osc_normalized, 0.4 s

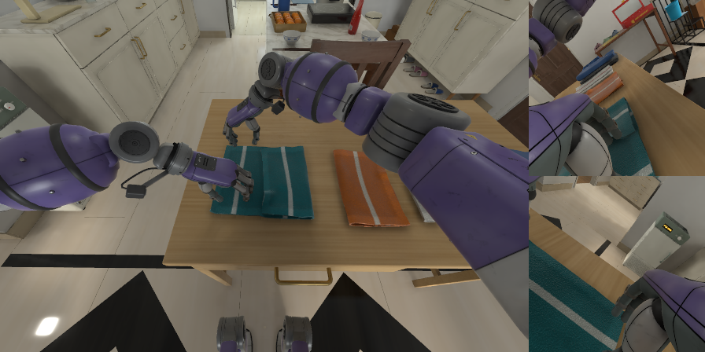R 600 62 812, 0 -6 -100, 1 100 -6, 46, tips 15 17 124, 21 77 126, 4 77 125, -13 78 121. L 401 78 820, 0 -20 -98, 0 98 -20, 51, tips 15 -14 124, 21 -80 125, 4 -80 125, -12 -80 122. Base. Head 0 54. Camera 182 0 1214, 58 0 -81, 0 -100 0

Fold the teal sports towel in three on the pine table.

[-0.004, 0.217, -0.016, 0.043, 0.005, 0.000, 0.03, 0.000, 0.000, 0.000, 0.000, 0.000, 0.000, 0.000, 0.000, 0.000, 0.000, 0.000, 0.000, 0.019, 0.181, -0.054, 0.205, 0.000, -0.004, 0.03, 0.000, 0.005, -0.001, 0.000, 0.013, -0.003, 0.000, 0.015, -0.003, -0.003, 0.007, 0.000, 0.000, 0.000, 0.000, 0.000, 0.000]
